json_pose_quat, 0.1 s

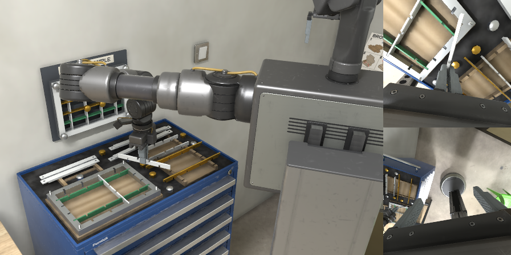R 488 12 497, 0 0 -100, 0 -100 0, 110. L 256 552 88, 0 0 -100, 100 -8 0, 4. Base. Camera -797 114 850, 85 22 -49, 26 -96 3
{"right": {"position": [0.488, 0.012, 0.497], "rotation": [0.001, -1.000, 0.001, 0.000], "gripper": 0.110}, "left": {"position": [0.256, 0.552, 0.088], "rotation": [0.002, 0.735, 0.678, 0.000], "gripper": 0.004}, "base": [0.000, 0.000, 0.000]}

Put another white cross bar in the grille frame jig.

{"left": {"position": [0.230, 0.569, 0.086], "rotation": [0.001, 0.791, 0.611, 0.001], "gripper": 0.000}}
